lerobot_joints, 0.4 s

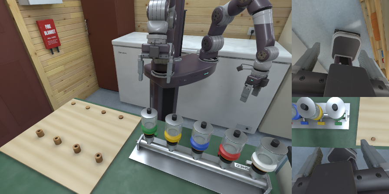R joints 44 -19 14 125 0 45 -1, 262 -379 282, 19 -17 -97, -68 -73 0, 94. L joints -9 12 33 105 0 30 10, 391 134 95, 0 0 -100, 0 -100 0, 94. Torso joints 670. Base. Camera 696 -672 537, -72 42 -54, 51 86 -2
{"right_j1.pos": 43.5, "right_j2.pos": -18.9, "right_j3.pos": 13.8, "right_j4.pos": 125.4, "right_j5.pos": 0.4, "right_j6.pos": 44.9, "right_j7.pos": -0.7, "right_grip.pos": 100, "left_j1.pos": -9.4, "left_j2.pos": 12.4, "left_j3.pos": 32.6, "left_j4.pos": 105.2, "left_j5.pos": -0.1, "left_j6.pos": 29.9, "left_j7.pos": 9.5, "left_grip.pos": 100, "t1.pos": 670.1, "forward.pos": 0.0, "left.pos": 0.0, "turn_left.pos": 0.0}

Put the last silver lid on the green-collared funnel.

{"done": true}
